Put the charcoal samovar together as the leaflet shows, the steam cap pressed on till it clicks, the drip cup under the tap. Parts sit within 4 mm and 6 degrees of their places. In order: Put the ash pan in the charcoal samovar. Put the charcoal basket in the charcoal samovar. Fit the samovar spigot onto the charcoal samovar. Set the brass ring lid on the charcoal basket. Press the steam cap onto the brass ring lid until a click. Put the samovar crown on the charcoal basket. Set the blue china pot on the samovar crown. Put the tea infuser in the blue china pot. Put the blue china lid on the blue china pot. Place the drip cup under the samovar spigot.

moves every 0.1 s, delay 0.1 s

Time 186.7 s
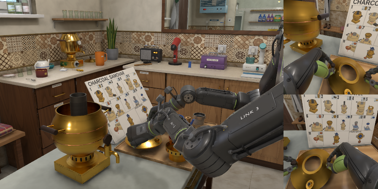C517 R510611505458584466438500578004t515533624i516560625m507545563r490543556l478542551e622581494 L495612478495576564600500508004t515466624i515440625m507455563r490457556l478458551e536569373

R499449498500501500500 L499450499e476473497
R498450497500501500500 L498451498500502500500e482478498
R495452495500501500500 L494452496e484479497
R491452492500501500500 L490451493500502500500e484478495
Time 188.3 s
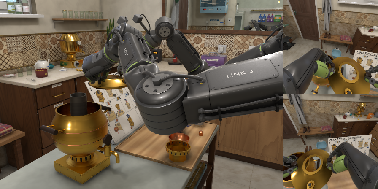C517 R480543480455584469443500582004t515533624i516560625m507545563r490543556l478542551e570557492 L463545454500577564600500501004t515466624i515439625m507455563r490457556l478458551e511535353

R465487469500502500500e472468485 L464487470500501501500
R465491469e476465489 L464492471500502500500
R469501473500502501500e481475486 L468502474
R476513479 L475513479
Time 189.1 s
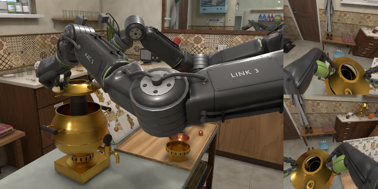C517 R457546461454584471446500584004t515533624i516560625m507545563r490543556l478542551e555545480 L439547435502577564600500497004t515466624i515439625m507455563r490457556l478458551e510533346

R502507501 L502507501
hold
hold
hold
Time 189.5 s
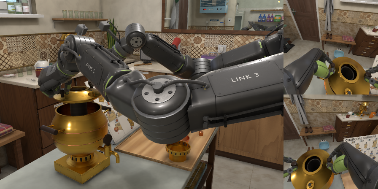C517 R457550461454584471446500584004t515533624i516560625m507545563r490543556l478542551e557547480 L439551436502577564600500497004t515466624i515439625m507455563r490457556l478458551e511535346

Rt503512496i502489497
hold
hold
hold
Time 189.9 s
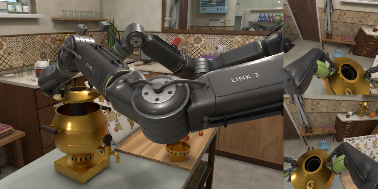C517 R457550461454584471446500584004t515534624i516560625m507545563r490543556l478542551e557547480 L439552436502577564600500497004t515466624i515439625m507455563r490457556l478458551e511535346

hold
hold
R502501500 L503500501
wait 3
R502505499501501501500 L502505500501501502500t502488496i502514495
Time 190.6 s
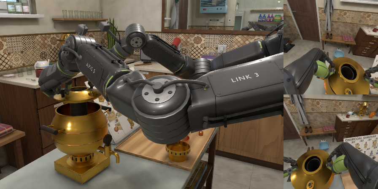C517 R457550461454584471446500584004t515534624i516561625m507545563r490543556l478542551e557548480 L439551436502577564600500497004t515466624i515439625m507455563r490457556l478458551e511535346

R502511498502502503500 L502510500502501503500
R502512498 L501512499
R501511499 L501511500
R501515500 L502515500
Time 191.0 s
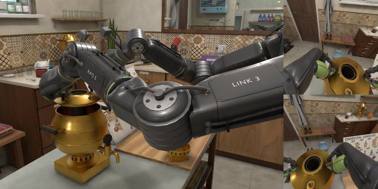C517 R457554461451583473448497585004t515534623i516561625m507545563r490543556l478542551e558551480 L439555436501576565600502496004t515466624i515439625m507455563r490457556l478458551e512539345

R502520500 L502520500
R502518500 L502518500e501504501
R501512500e501501501 L502513500
R501506499
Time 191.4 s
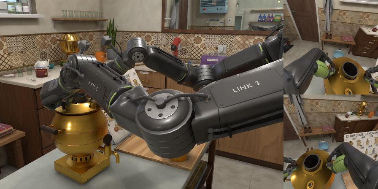C517 R457561461451583473448498585004t515534623i516561625m507545563r490543556l478542551e560554479 L439562436501576565600502496004t515466624i515439625m507455563r490457556l478458551e512541345

L502502500
R502501500
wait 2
R501501500t502506498i501494498 Lt501494498i501507498
Rt499500500i499500500 Lt499500500i500501500
Rt500498500i500502500 Lt500502500i500498500
Rt500496500i500504500 Lt500504500i500496500
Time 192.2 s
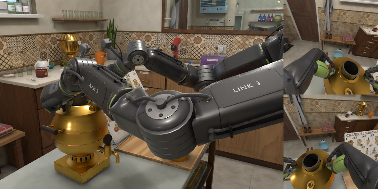C517 R457562461451583473448497585006t515533624i515562626m507545563r490543556l478542551e560554480 L439563436501576565600502496005t515467624i515438626m507455563r490457556l478458551e513541345

Rt500490500i500510499m500500502r500499502l500499501 Lt501511500i500490500m500500502r500501502l500501501
Rt500490501m500501504r500497503l501497503 Lt500513500i499487499m500500504r500503503l501503503
Ri499506500m500498508r500498506l501498505 Li500492500m500500506r500502506l501502505
Rm500498508r500499504 Lt500504500i500497500m500500506r500501504
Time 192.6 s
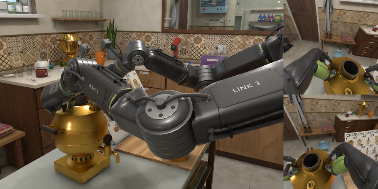C517 R457562461451583473448498585018t515525624i516570625m507545565r490541558l478540552e560554480 L439564436501576565600502496020t515476624i515429625m507455565r490459557l478460552e513541345

Rm499499506l500500502 Lm500500505r500500503l500500502
Rr500500502l500500502 Lm500501505r500500502l500500503
Rm500500502 Lr500500502
Rr500500502 Lr500500502l500500503
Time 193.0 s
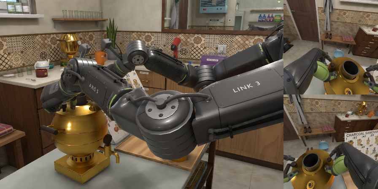C517 R457562461451583473448498585021t515522625i515572625m506543573r490540562l479539556e560554480 L439563436501576565600502496025t515480624i515426625m507456572r490460562l478461556e513541345

Rr500500502l500500502 Lr500500502
Rr500500502 Lr500500502
R504496502r500500502 L501497498r500500502
R510487504 L501492494
R514475507500501500500 L501488491
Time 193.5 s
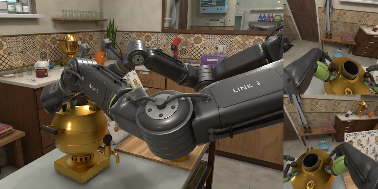C517 R458561462452583473448498585021t515522625i515572625m507543574r490540565l478539559e561554481 L439563435501576565600502496025t515480624i515426625m507456574r490460566l478461559e512541344

R517465509500502500500 L502488490
R522470516500504501500 L504491481501502500500
R529489529499506501500 L507496465504503499500
R533508537499507501500e526512526 L509500452506504499500
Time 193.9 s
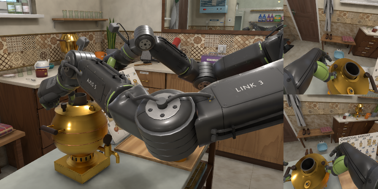C517 R464549466450583475451497587021t515522625i515572625m507543574r490540566l478539559e562552485 L439558430501576566600502495025t515480624i515426625m507456574r490460566l478461559e512540339

R534517539500507501500e532514528 L510502447506505499500
R533522539500506501500 L511503446506505499500
R532524539499506501500 L511504446506505498500
R532524538499506501500 L510504446507505498500
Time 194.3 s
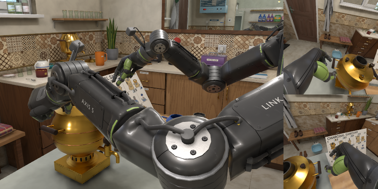C517 R480557485446581479461497592021t515522625i515572625m507543574r490540566l478539559e579560498 L444559406507569572599502489025t515480624i515426625m507456574r490460566l478461559e521544314

R533524538500506501500 L510504447507505498500
R534524536500506500500e540508518 L511504447506505498500
R536525534500505500500e543505518 L511504447506505498500
R538526531500505501500e546505515 L509503454506504499500
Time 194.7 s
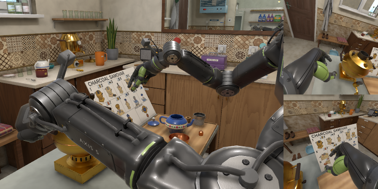C517 R493567501443581483469498595021t515522625i515572625m507543574r490540566l478539559e598565506 L448560383514562577598500482025t515480624i515426625m507456574r490460566l478461559e530545298

R540528528500505501500e548503512 L507503467504503499500
R542529524500504501500 L505502482502503499500
R543529521500503500500 L502501493
R545528516500503500500
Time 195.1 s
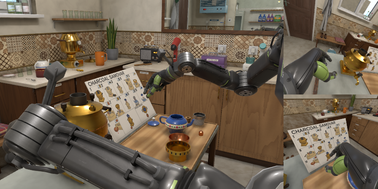C517 R510578512441580487475498597021t515522625i515572625m507543574r490540566l478539559e620565511 L451560371518557580597500478025t515480624i515426625m507456574r490460566l478461559e534545294

R547527512500504501500
R548525507500504501500e550486503
R550524504500506501500e548484500
R551523501500507501500
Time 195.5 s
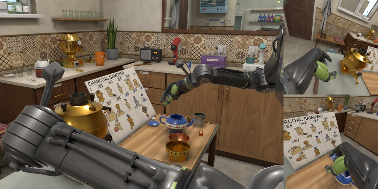C517 R527588517440579489480498598021t515522625i515572625m507543574r490540566l478539559e637562512 L451560371519557580597500477025t515480624i515426625m507456574r490460566l478461559e534545295

R551523498500507501500
R551522496499507501500
R552522495499508501500e544490480
R553521495500508500500
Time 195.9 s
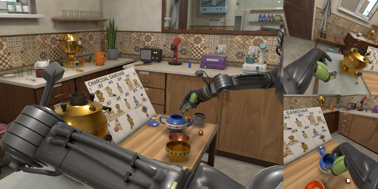C517 R552598517437578495491499600021t515522625i515572625m507543574r490540566l478539559e662556505 L451560371519557580597500477025t515480624i515426625m507456574r490460566l478461559e534545295

R553522494500507500500
R549522494500507501500e539494465
R543523495500506501500e532495467
R530521497500505501500e520499475
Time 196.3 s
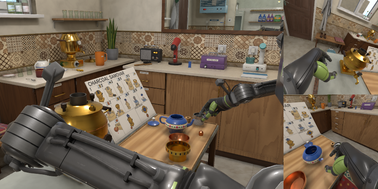C517 R573607515436577502502500600021t515522625i515572625m507543574r490540566l478539559e678553490 L451560371518557580597500477025t515480624i515426625m507456574r490460566l478461559e534546295

R515519498499503500500e508504484
R503513499e501506492
R500507500500501500500e499503498
Re500500501
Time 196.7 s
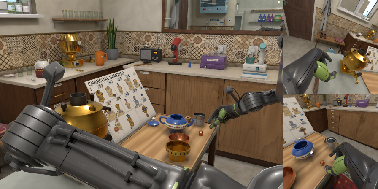C517 R578613514436577504506500600021t515522625i515572625m507543574r490540566l478539559e680555486 L451560371518557580597500477025t515480624i515426625m507456574r490460566l478461559e534546295

hold
hold
hold
hold
L500501500
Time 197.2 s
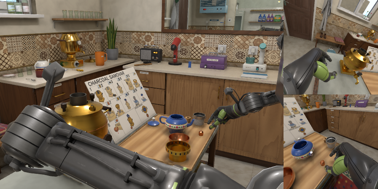C517 R578613514436577504507500600021t515522625i515572625m507543574r490540566l478539559e680555486 L451560371518557580597500477025t515480624i515426625m507456574r490460566l478461559e534546295

R499502501 L499502500
hold
R500502500
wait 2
R496506500
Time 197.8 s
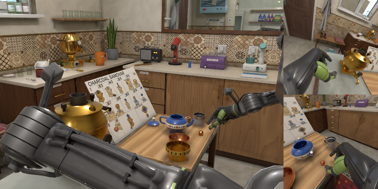C517 R578614514436577504507500600021t515522625i515572625m507543574r490540566l478539559e680556486 L450561371518557580597500477025t515480624i515426625m507456574r490460566l478461559e534546295

R491511500499500501500
R489514501
R489514501
R490513501
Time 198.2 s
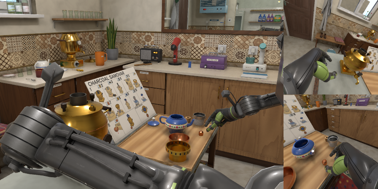C517 R574618515435576504507501600021t515522625i515572625m507543574r490540566l478539559e676561485 L451561371518557580597500477025t515480624i515426625m507456574r490460566l478461559e534546295

R491512501
R492511500
R494509500
R497505500
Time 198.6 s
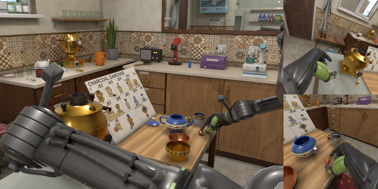C517 R570622515435576503506501600021t515522625i515572625m507543574r490540566l478539559e673565485 L450561371518557580597500477025t515480624i515426625m507456574r490460566l478461559e534546295

hold
hold
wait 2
Rt500506500i500495500
hold
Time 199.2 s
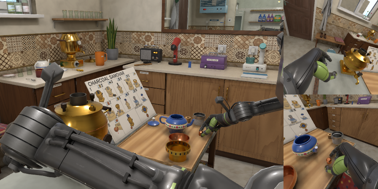C517 R570623515435576503506501600020t515523625i515571625m507543574r490540566l478539559e672566484 L450561371518557580597500477025t515480624i515426625m507456574r490460566l478461559e534546295

Rt500505500i500495500
Rt500505500i500495500
Rt500504500i500495500
Rt500504500i501495500
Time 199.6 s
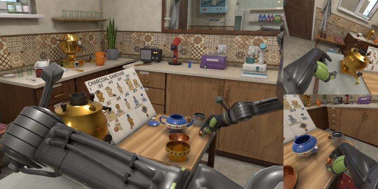C517 R570623515435576503506501600010t515529625i515566625m507543574r490540566l478539559e672566484 L450561371518557580597500477025t515480624i515426625m507456574r490460566l478461559e534546295

Rt500505500i501495500
Rt500504499i500496499
Rt501512496i501488496m500500498r500500498l501500499
Rt502519493i503481493m500500497r500500497l501500497
